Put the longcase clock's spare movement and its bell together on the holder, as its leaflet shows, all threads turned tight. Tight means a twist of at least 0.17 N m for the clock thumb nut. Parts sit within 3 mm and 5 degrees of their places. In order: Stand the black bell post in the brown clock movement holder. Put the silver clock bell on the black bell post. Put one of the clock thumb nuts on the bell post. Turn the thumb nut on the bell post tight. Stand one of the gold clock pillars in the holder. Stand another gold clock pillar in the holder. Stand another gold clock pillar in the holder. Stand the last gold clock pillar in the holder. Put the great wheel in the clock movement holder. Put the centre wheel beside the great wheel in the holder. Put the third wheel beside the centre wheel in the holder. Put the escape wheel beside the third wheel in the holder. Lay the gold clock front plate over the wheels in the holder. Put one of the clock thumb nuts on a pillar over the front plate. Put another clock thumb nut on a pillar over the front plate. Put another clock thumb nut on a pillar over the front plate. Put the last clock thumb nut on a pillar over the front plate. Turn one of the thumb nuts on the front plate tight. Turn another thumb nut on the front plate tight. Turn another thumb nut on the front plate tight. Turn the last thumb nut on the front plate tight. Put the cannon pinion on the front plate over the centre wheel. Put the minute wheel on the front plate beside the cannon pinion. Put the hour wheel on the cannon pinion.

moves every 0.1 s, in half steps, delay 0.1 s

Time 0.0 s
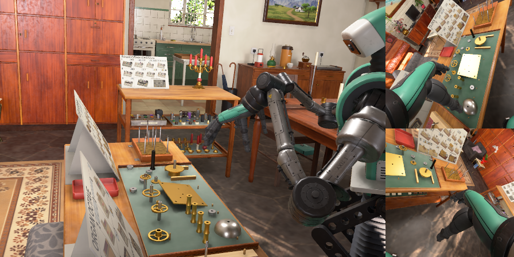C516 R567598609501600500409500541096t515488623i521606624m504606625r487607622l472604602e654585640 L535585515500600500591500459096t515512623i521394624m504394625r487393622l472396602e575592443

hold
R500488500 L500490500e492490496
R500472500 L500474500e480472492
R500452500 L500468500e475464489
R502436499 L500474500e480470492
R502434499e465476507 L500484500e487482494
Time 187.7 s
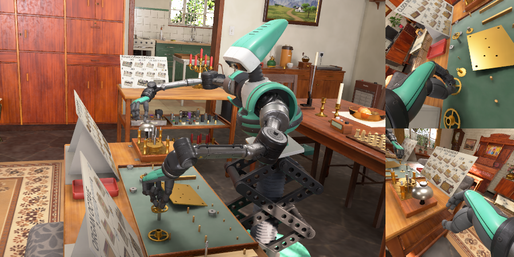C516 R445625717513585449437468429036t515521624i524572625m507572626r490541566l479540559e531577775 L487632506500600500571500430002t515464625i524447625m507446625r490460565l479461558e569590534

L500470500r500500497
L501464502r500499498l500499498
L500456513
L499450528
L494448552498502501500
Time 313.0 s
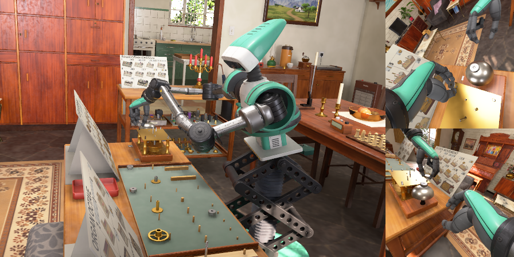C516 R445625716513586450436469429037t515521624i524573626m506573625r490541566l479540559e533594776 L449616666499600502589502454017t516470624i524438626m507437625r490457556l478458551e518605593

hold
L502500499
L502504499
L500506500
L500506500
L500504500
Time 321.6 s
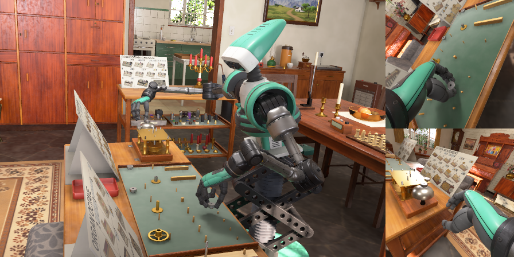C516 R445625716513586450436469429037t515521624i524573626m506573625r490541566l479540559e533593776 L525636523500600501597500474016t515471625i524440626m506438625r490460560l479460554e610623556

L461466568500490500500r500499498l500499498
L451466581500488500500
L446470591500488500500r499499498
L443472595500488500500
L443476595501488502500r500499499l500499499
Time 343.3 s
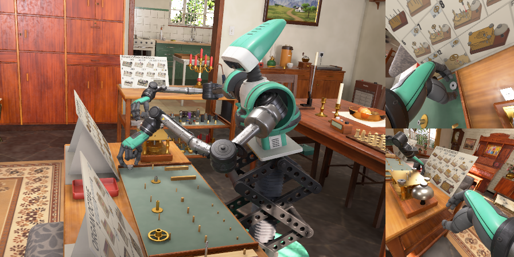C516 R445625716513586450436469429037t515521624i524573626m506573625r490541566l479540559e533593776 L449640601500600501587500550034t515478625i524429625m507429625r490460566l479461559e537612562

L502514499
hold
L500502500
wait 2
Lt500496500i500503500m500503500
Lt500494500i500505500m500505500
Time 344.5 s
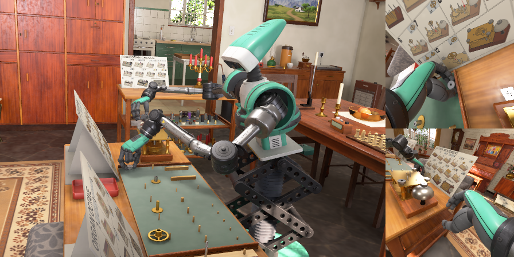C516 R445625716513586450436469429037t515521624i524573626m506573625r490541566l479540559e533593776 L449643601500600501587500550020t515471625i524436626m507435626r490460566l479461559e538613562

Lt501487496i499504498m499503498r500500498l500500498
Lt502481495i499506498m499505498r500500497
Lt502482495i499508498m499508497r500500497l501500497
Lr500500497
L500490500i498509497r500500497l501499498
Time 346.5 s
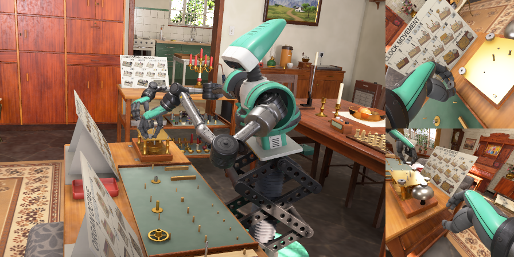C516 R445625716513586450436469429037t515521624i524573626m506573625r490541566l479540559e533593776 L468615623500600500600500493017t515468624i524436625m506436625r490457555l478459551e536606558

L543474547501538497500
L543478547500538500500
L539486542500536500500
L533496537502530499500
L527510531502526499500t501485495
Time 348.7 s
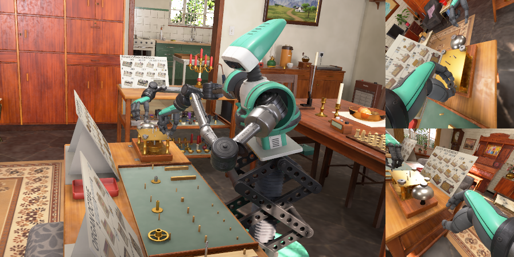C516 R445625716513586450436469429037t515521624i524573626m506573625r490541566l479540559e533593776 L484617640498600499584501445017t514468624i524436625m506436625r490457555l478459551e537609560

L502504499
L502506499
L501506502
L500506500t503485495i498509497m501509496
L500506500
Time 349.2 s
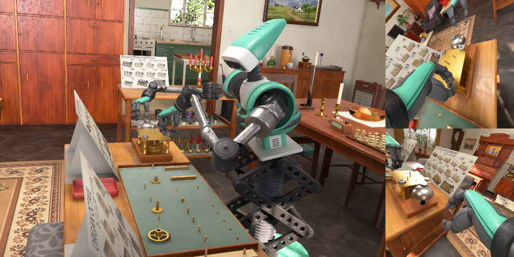C516 R445625716513586450436469429037t515521624i524573626m506573625r490541566l479540559e533593776 L484618641498600499584502445017t514468624i523436625m506436625r490457555l478459551e538610560

L500506500
L500506500
L500506500i499508498m499507497
L502506499
L502504499
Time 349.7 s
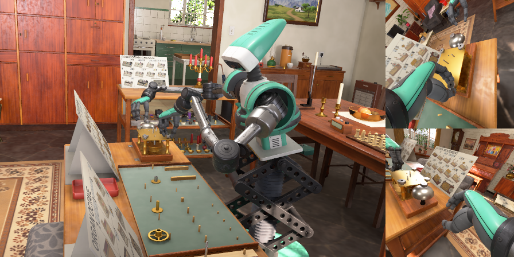C516 R445625716513586450436469429037t515521624i524573626m506573625r490541566l479540559e533593776 L484620641498600499584502445017t515469624i523437625m506436625r490457555l478459551e539611559

L500502500
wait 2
R500476494502496499500t500503500i500498500m500499500 Lt501492498i500504499m500504499
R501452485504492501500t500507499i500496499m500497499r500500499l500500499 L500498500t500499500i500500501m500500501
R500446468508482504500t500502500i500498500m500499500r500499500l500499500 L501480496t500501500i500499500m500499500
R501458453512472504500t500499500m500499500r500500501 L500460487t500501500i499498500m500498500
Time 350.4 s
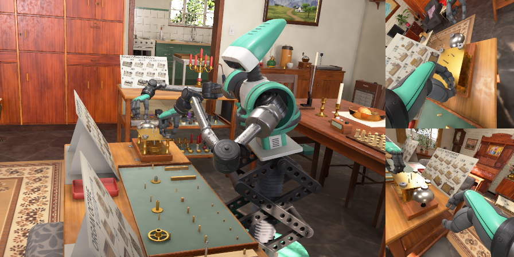C516 R445620715514586452438469427032t515524624i524571625m506572625r490541565l479540559e532592775 L484620641498600499584502445019t515470624i524436626m506436625r490457555l478459551e539611559

R503470444515466506500i500501500l500500501 L501456464t500502500i499498499m500498499
R504476442515466508500 L500466437t500505500i500496500m500496500r500501502l500501501
R504480442515466508500 L500480410500498500500r500502504l500501503e550476441
R504482442516466510500 L499490395500496500500i501498500r500504505l501502506e570474433
R505486444514466510500 L500500386499496498500r500502506
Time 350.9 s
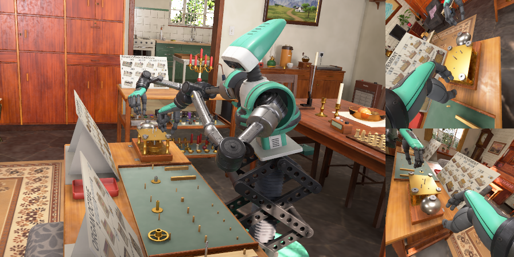C516 R446613703521592467463476410032t515523624i524571625m506571625r490541566l479539560e519592766 L484612629497600499584502446027t515474624i523432625m506431625r490458558l478459552e543606552

R507488443514466510500 L500506386t500501500l500500502
R507490443512466511500 L500512386499498498500r500499503l500500502
R505490444513466513500 L499514387r500500502
R505492446511466513500 L499516387500498500500r500500502
R507492445511466513500e468480454 L501516388500496500500r500500502l500500502
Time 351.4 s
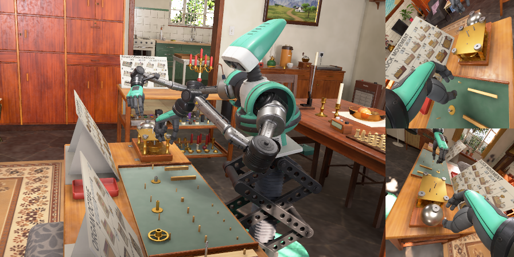C516 R447610689519597485494486401033t515523624i524571625m506571625r490541566l479539560e508590753 L484614599498600500585501448029t515476624i524431625m506431625r490460564l478461558e566598538

R507494445509466514500 L501516388499496498500
R507494445509466514500 L499516389e563422481
R505498446507466515500 L499518389499498498500e551406488
R506500448505468515500 L499516389e542404494
R508508453504472513500 L499518389500496500500e523424501
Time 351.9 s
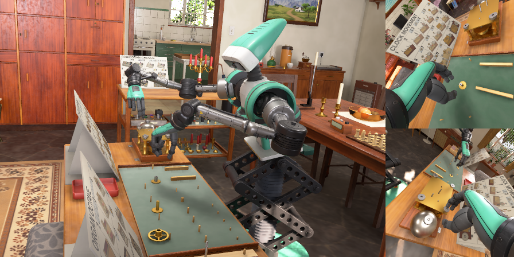C516 R448609675509600497526495404033t515523624i524571625m506571625r490541566l479539560e501586740 L484618570499600500587500450029t515476624i524431625m506431625r490460566l478461560e584579532

R504512461504476511500 L499518389
R503516476502484508500 L501516388500498500500
R503528489 L501522388501498497500
R499518498 L499524393501496497500
L499528399
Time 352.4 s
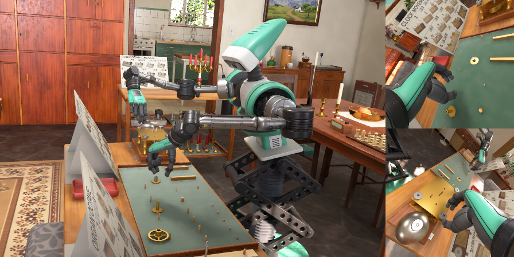C516 R449613667502600501543500410033t515523624i524571625m506571625r490541566l479539560e499586733 L484623541500600501588501452030t515476624i524431625m506431625r490460566l478461560e587570532

L501530413
L503530434500498500500
L502530461
L501528483
L499518496497500499500
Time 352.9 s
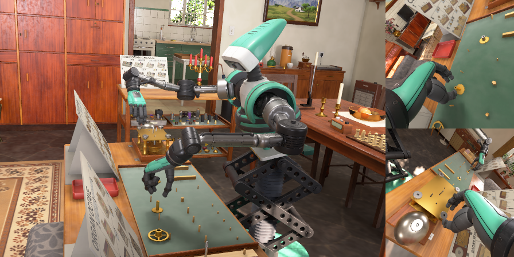C516 R449614667502600501543500410033t515523624i524571625m506571625r490541566l479539560e499586733 L484630521500600502589501454030t515476624i524431625m506431625r490460566l478461560e584581532

hold
hold
R502500499
hold
hold
hold
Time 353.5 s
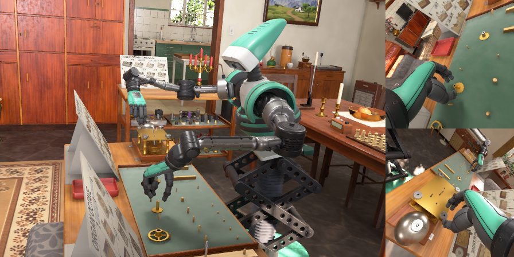C516 R449614667502600501543500410033t515523624i524571625m506571625r490541566l479539560e499586734 L484633520500600501589500454030t515476624i524431625m506431625r490460566l478461560e583583532

R501508502
R501518502501498502500
R501522502
R500518500500500500500
R500516500
R500514500
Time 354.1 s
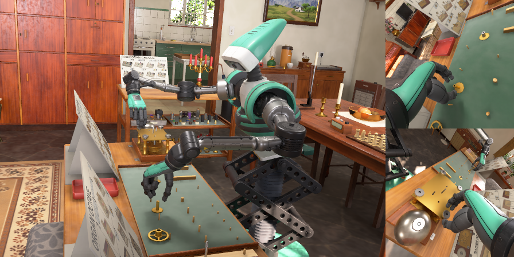C516 R449618667501600501543500410033t515523624i524571625m506571625r490541566l479539560e499588734 L484633520500600501589500454030t515476624i524431625m506431625r490460566l478461560e583583532

hold
hold
hold
Rt500503500i500498500m500498500
Rt500505500i500495500m500495500
R500500500
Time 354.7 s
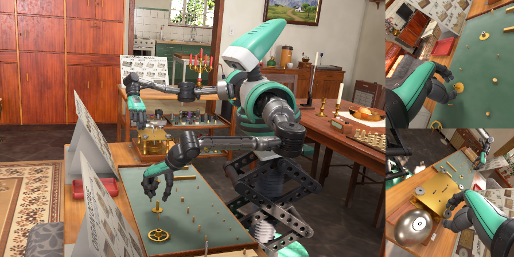C516 R449620667501600501543500410030t515525624i524570625m506570625r490541566l479539560e499589734 L484633520500600501589500454030t515476624i524431625m506431625r490460566l478461560e583583532

R500500500500502500500t500504500i500495500m500495500
Rt500504500i500495500m500495500
R502500499500506500500t500499500i500495500m500495500
R502500499500522500500t500501500i500499500m500499500
R501500502500546500500t501508498i499498499m500498499r500500499l500500499
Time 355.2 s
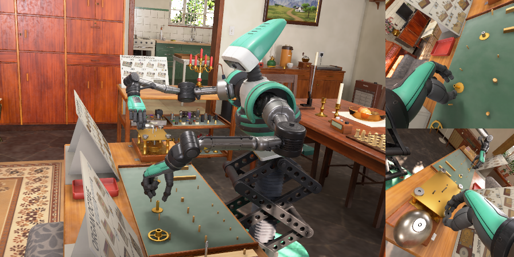C516 R449620667501600501537501407021t515527625i524562626m506563626r490541566l479539560e500590736 L484633520500600501589500454030t515476624i524431625m506431625r490460566l478461560e583583532

R501498502501574502500t501515496i499496499m500496498r500500497l500500497e528508567
R501498502501594502500t502518495i499493498m500493497l501500497
R503498501500604500500r500500497
R502500499498606501500t502516495i498491497m499491496r500500497l501501498
R502498499498606501500l500500498
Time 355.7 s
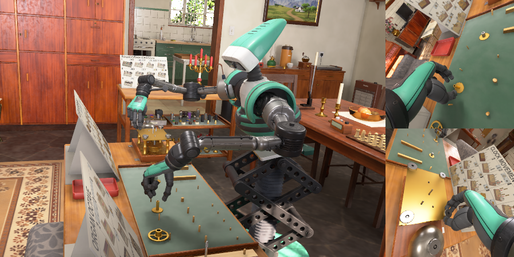C516 R449620667501600502467502406017t514531624i524563625m507563625r490540563l479539557e506591749 L484633520500600501589500454030t515476624i524431625m506431625r490460566l478461560e583583532

R502498499500606500500t503516495r500500497l500500498
R500498500500608500500l500500498
R500498500502608499500r500500497l500501498e477492470
R500498500502608499500
R500498500503608501500m500492497r499501498l500501498
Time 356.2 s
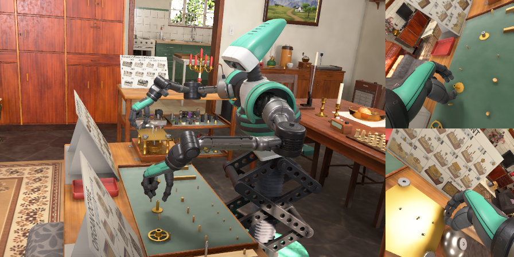C516 R449620667502600500404501473017t515531624i523563625m506563625r491540559l479540553e507590751 L484633520501600501589500454030t515476624i524431625m506431625r490460566l478461560e583583532

R500498500503608501500
R500498500504608499500e464492409
R500500500503608497500r500501499l500501499e464458411
R501500497503608497500e469404418
R502500499504608499500e477374417
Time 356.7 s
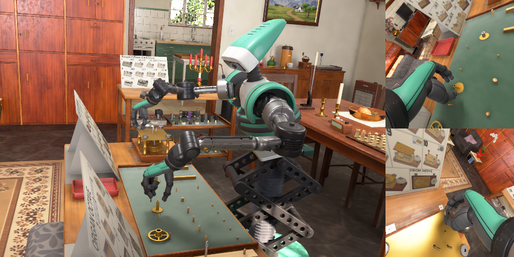C516 R449621667501600499422501563016t514531624i523562625m506563625r490542557l478542551e498587732 L484633520500600501589500454030t515476624i524431625m506431625r490460566l478461560e583583532

R501498502504608499500r500501499e490380411
R501498502504610499500e502408405
R501496502502610499500e509438405
R501498502502608499500e517460410
R501498502500604500500e516478415
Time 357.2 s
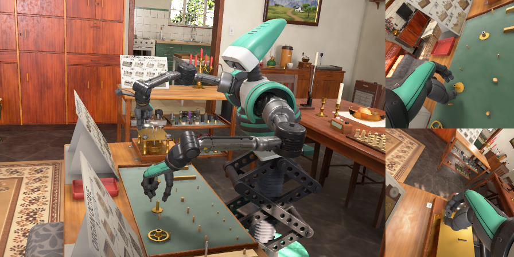C516 R449621667501600501508499600017t515531624i523562625m506562625r490543556l478542551e496562709 L484633520501600501589500454030t515476624i524431625m506431625r490460566l478461560e583583532

R501496502500586500500e515490432
R503496501500564500500e512500454
R503496501500536500500
R503498501498514501500
hold
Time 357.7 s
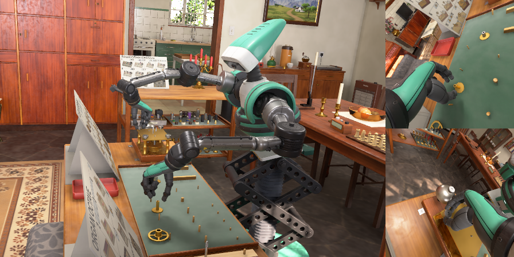C516 R449621667501600501562498579017t515530624i523562625m506562625r490543556l478542551e500560694 L484633520501600501589500454030t515476624i524431625m506431625r490460566l478461560e583583532

hold
Rt502513496i499494498m500495498
Rt501504499i500498499m500498499
R501498502500498500500t500499500i500501500m500501500
R500498500500494500500t500499500
R500498500502474499500t500499500i500502500m500502500
R502498499500450500500t500498500i500503500m500503500e498478526
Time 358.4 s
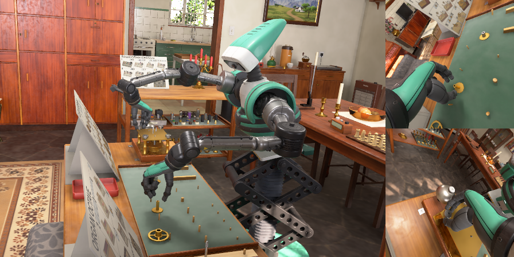C516 R449620667501600501559499581021t515528624i524563625m506563625r490543556l478542551e500560694 L484633520500600501589500454030t515476624i524431625m506431625r490460566l478461560e583583532

R503496501500422500500t500496500i500505500m500505500r500499501l500499501
R501498502500400500500r500497503
R500498500500390500500t500498500m500503500r500498506l501498505e512440555 Le500502500
R502500499499388498500l501499503e508454569
R503498501501388497500r500500503l501499505
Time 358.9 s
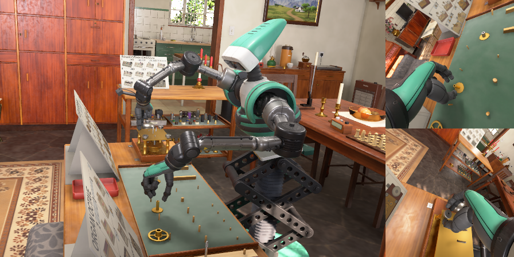C516 R449620667501600501474500596030t515524624i524569625m506569625r490540561l479540555e501547709 L484633520500600501589500454030t515476624i524431625m506431625r490460566l478461560e583583532

R500498500500388500500r500500502l500499504
R503500501500388500500r500500502l500499504
R502500499500388500500r500500502l500500502
R500500500499388498500r500500502e524500599
R501500502499390498500r500500502
